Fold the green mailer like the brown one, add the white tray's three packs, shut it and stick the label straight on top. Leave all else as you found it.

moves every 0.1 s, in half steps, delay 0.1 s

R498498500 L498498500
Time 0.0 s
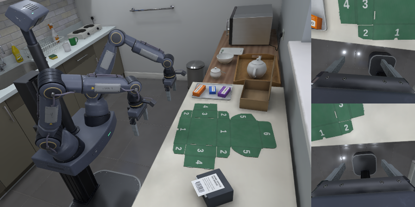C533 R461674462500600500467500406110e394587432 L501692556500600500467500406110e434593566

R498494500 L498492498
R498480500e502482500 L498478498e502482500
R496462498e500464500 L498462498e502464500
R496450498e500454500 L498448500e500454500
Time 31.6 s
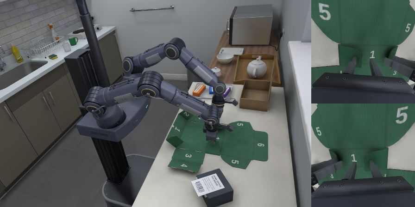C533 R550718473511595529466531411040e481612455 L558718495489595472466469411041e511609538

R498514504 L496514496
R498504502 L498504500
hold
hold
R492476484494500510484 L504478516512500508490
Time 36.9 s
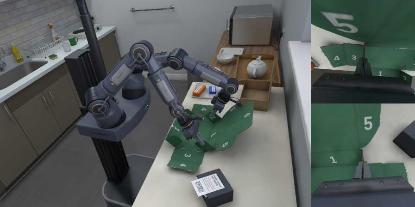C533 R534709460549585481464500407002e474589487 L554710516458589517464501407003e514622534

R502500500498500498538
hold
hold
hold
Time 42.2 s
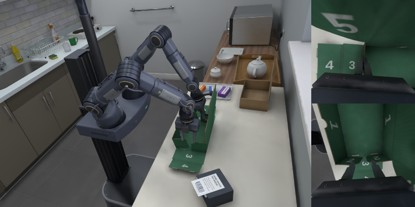C533 R517707465500600500594500465050e463594445 L546716519524597491464500407003e495590536

R514520496498500496500
R504520500
R500524502
R498528502 L498508502502500504500
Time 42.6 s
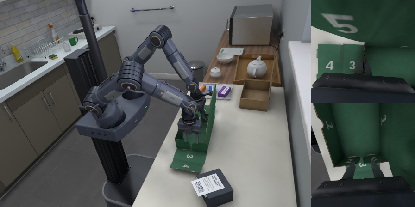C533 R520708464502600499594498465047e465596445 L546716519524596490464500407003e495590536

hold
hold
L498504500502500506540
L498500500502500506540
L498500500502500504540
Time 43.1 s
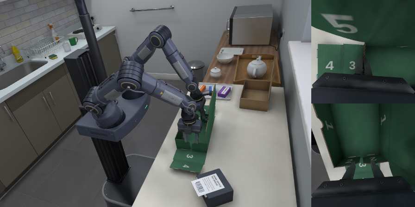C533 R520708464503600499594497465047e465596445 L546716519525596490464500407003e496590536

L498494500502500504540
L490464504500500502538
L486434514500500502500
L496440542504500508500
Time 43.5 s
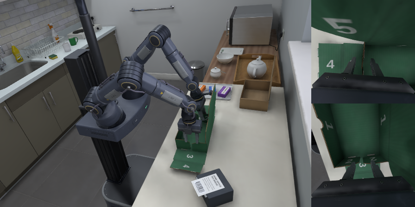C533 R520708464503600499594497465046e465596445 L544713520523597491464500407051e493588536

L512466570506498514500
L526488592506498520500
L530496602508500522500e542506548
L532504608508500520500e544514544
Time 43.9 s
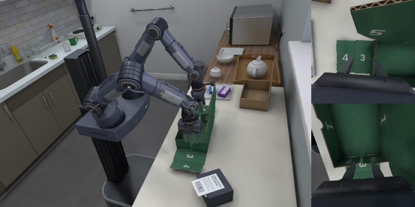C533 R520708464503600499594497465046e465596445 L546704533514599494465500406060e494582545

L532510604508498518500
L532524598506498512500
L532540594504500508500
R496528500 L526552578
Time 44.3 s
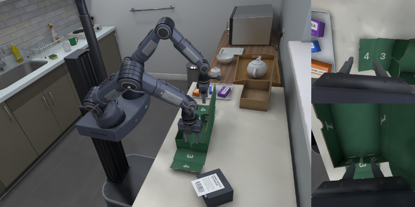C533 R520708464503600499594497465047e465596445 L553707555502600500465500406060e504587555

L522558558
L512564530
L504564510
L500540498
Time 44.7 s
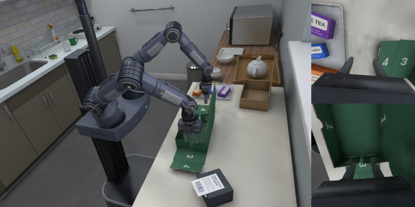C533 R520708464503600499594497465046e465596445 L558719568500600500465500406060e514596562

hold
hold
L498498498
hold
hold
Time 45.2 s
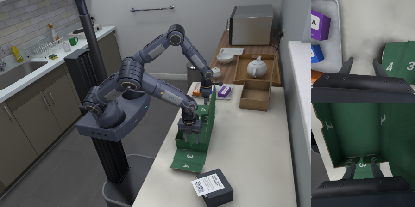C533 R520708464503600499594497465046e465596445 L558724568500600500465500406060e516599562

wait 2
L492500492500498500500
L486498486500496500500
L488482482
L494464484
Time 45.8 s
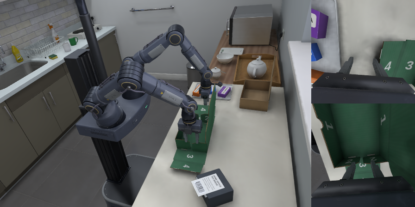C533 R520708464503600499594497465046e465596445 L556724566500600500466500406060e515599561

L492450478
L490444474
L488442464e462462476
L486442456498500500500e458462476
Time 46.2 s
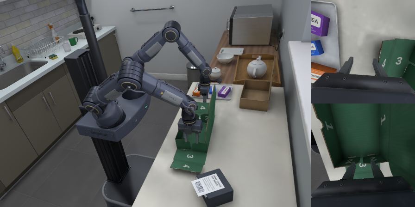C533 R520708464503600499594497465046e465596445 L554715562500600500467500406060e510592558

L482448446492500502500
L480456442486500506500
L478466434476500510500
L476474432470500510500
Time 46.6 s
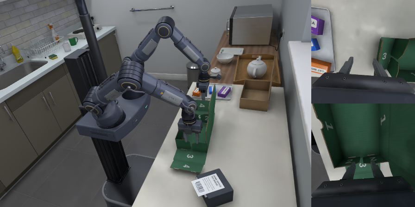C533 R520708464503600499594497465046e466596445 L551704552498600495467495406060e502585556

L478488434468500510500
L478502440468500512500
L480514444468500512500
L482520450470500510500
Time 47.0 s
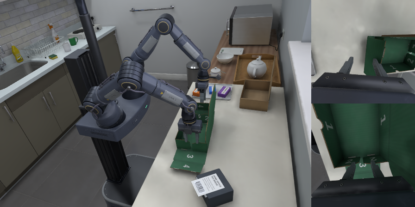C533 R520708464503600499594497465046e466596445 L546701538491596473468472410060e504583564

L484526456474500508500
L488526466480500508500
L492518480488500504500
L496508492496500502500
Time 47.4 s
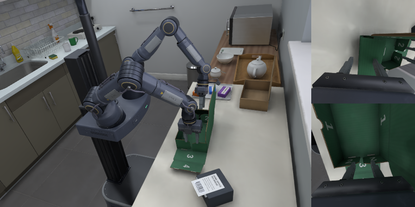C533 R520708464503600499594497465046e465596445 L543705529485588456471453417060e510589570

hold
hold
L496498488506500498474
L492496478512500496500
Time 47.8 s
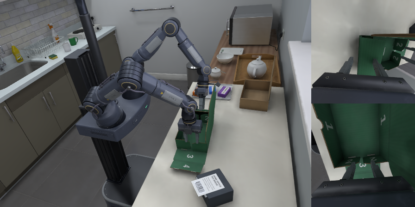C533 R520708464503600499594497465046e465596445 L543706528484587454471451418060e511590571

L492500478522500492500
L492506482530500490500
L492510480532500490500e460492408
L490512476532500490500
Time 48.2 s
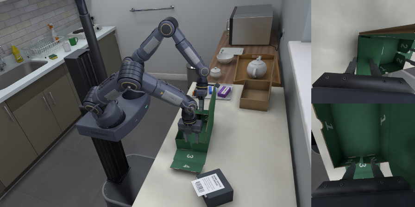C533 R520708464503600499594497465046e466596445 L541706525489594467469465412035e506587560

L490514476532500490500
L492516478532500490500
L492518482530502490500
L494524484524502490500
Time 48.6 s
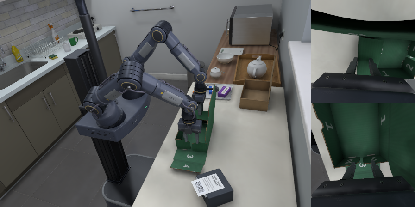C533 R520708464503600499594497465046e466596445 L540707520496599489468488406035e496587541

L496540490514502496500
L498556496
L500556500500500502500
L500538502498500498500
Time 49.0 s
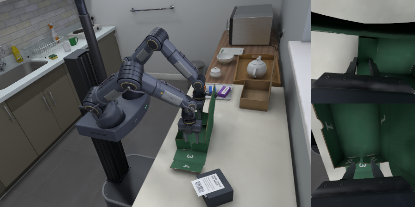C533 R520708464503600499594497465046e465596445 L539712518500600501467501406034e492593530

L504528512496500490500
L506520520492500484500
L506508518494500488500
hold
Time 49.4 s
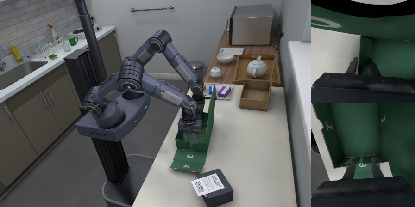C533 R520708464503600499594497465046e465596445 L540718520506600498467500406035e495594531

L502502506
hold
L502502506500500498473
L502502506498500488500
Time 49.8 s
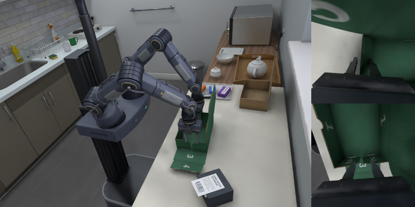C533 R520708464503600499594497465046e465596445 L540719520508600497467499406035e496594532

L502502504494500478500
L504502504490500470500
L506500506490500466500
L504500498488500466500
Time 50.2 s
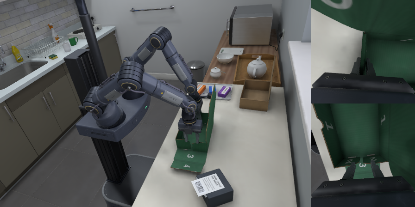C533 R520708465503600499594497465046e466596445 L540719521522597492467500406011e496591535

L504500496488500464500
L506504496488500464500
L508508496488500468497e540526520
L506516496492500480505
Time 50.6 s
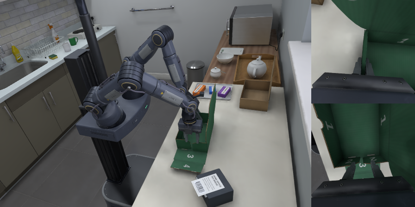C533 R521708465503600499594497465047e466596445 L541719521546588485467501406010e499592539

L504524496
L504530498
L502534498
L502536498
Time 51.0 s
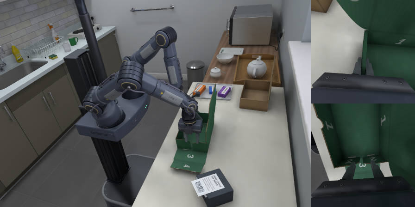C533 R521708465504600499594496465047e466596445 L542719521554582481467500406010e503594540

L502534498
L502534498
L502534498
L502534498
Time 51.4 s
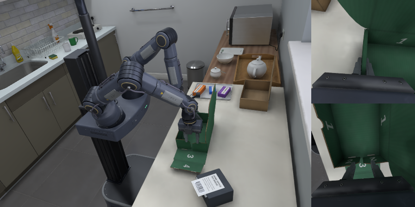C533 R520708465504600499594496465047e466596445 L542721521553583482467500406010e503595540

hold
hold
L504532498498500500510
L504534498500500500506
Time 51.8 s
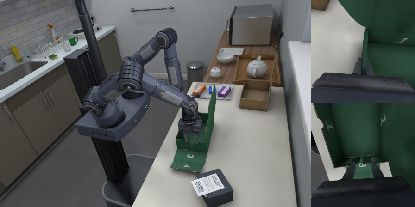C533 R520708465504600499594496465046e466596445 L541721521553583482467500406010e503595540

L504536498
L504534498
L506532498
L506532498
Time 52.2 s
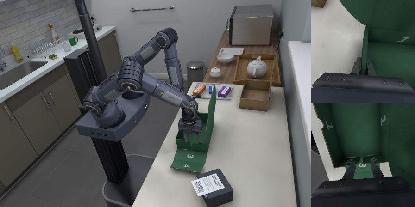C533 R520708465504600499594496465046e466596445 L541722521550585482467500406016e504595540

hold
hold
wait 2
R492512500500500504514 L508522498
R492500500500502504500 L508514498
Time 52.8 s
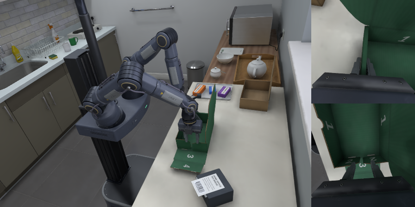C533 R520708465504600499594496465046e466596445 L541722521549585482467500406016e504595540

R494486500500514504500 L508512498
R496476500500530502500
R496474494500536500500
R492482484500538500500
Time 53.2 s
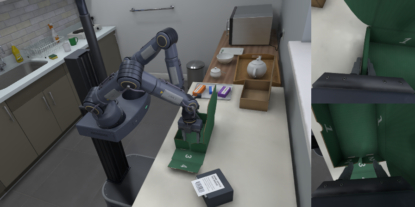C533 R520706464501600499589498455060e465594446 L541722520550585482466500406016e503595540

R488496472502538500500 L504516500498498494500
R486506462502538500500
R484510454500538500500
R484512452500538500500
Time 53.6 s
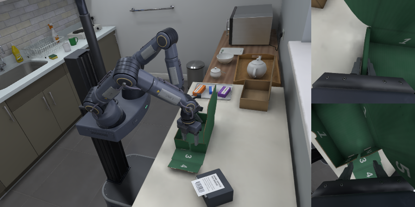C533 R518704459501600500573499432060e462592445 L541722520551584482467500406016e503595540

R484512454500538500500
R484512454500538500500
R484512454500538500500
R484512454500538500500
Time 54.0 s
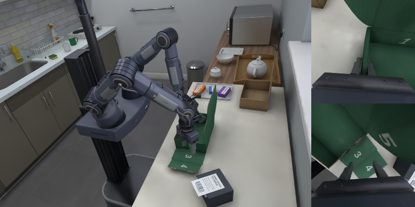C533 R514706448501600500551499414060e460591443 L541722520551584482467500406016e503595540

R482512452500538500500
R484512454500538500500
R486510454500538500500
R484512454500538500500
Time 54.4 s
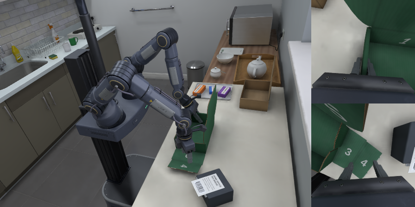C533 R511709438501600500525499403060e458592440 L541722520551584482467500406016e503595540

R484512454500536500500
R482512454500538502500
R484510456500536500500
R484512454500538500500
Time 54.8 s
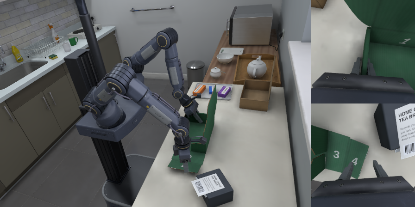C533 R508711428500600500497500400060e457594437 L541722520551584482467500406016e503595540

R484512452500538500500
R486514456500536500500
R490526474500522500500
R498538496
